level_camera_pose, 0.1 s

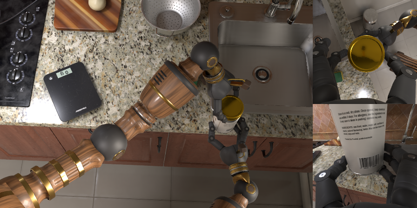R 260 1209 447, -22 0 98, 98 0 22, 70, tips 0 -44 145, 23 43 147, 0 44 147, -23 19 143. L 254 1078 460, 45 86 -23, -46 -1 -89, 77, tips 0 52 145, 23 -78 145, 0 -44 147, -23 -78 145. Camera 1379, 2 92 39, 100 -2 0
R565802362478500598598500522070t500500500i500500500m500500500r500500500 L563770365545586477454499411077t500500500i500500500m500500500r500500500

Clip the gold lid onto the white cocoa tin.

R565801362478500598598500522055t500532493i500473495m500473496 L563770365545587478454501411062t500473497m500539490
